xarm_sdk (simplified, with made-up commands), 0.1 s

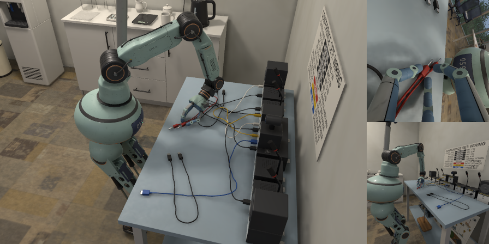R 286 73 25, -44 -69 -57, -88 22 42, 26, tips 0 -21 147, 18 11 147, -19 11 146. Base. Camera 596 -1158 1027, -20 76 -62, 97 25 0
arm.set_servo_cartesian([286.4, 72.5, 24.5, 143.5, -45.2, -76.4])
arm.set_gripper_position(156)
arm.move_thumb(0.0, -20.9, 146.6)
arm.move_index(17.9, 10.6, 146.5)
arm.move_middle(-18.6, 10.7, 146.4)
base.move(0.0, 0.0, 0.0)

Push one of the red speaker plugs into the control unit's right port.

arm.set_servo_cartesian([286.5, 72.5, 19.1, 143.7, -45.1, -76.5])
arm.set_gripper_position(127)
arm.move_thumb(0.0, -17.3, 145.5)
arm.move_index(14.3, 8.0, 145.0)
arm.move_middle(-14.6, 8.7, 144.9)
base.move(0.1, 0.0, 0.0)
